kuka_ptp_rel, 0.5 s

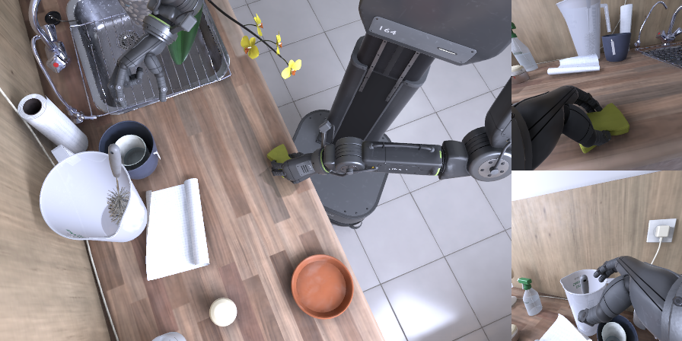R joints 80 115 -94 133 15 -28 127, 430 -441 1249, 67 36 -65, 64 -73 26, 60, tips 13 3 104, 20 75 105, 6 75 105, -9 34 55, -18 32 50. L joints 23 11 -76 89 20 -34 52, 324 -176 915, -27 -48 -83, -83 56 -5, 31, tips 12 -17 105, 20 -61 106, 5 -60 105, -8 -34 54, -18 -33 49. Torso joints 922. Camera 681 -105 1938, -28 -12 -95, -39 92 0

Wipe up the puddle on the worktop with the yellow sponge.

R: PTP_REL {A1 0.06, A2 -0.06, A3 -0.13, A4 -0.06, A5 -0.13, A6 0.00, A7 0.07}
R: GRIP(60.2)
L: PTP_REL {A1 5.95, A2 7.49, A3 -2.14, A4 1.06, A5 10.06, A6 4.69, A7 -3.28}
L: GRIP(16.2)
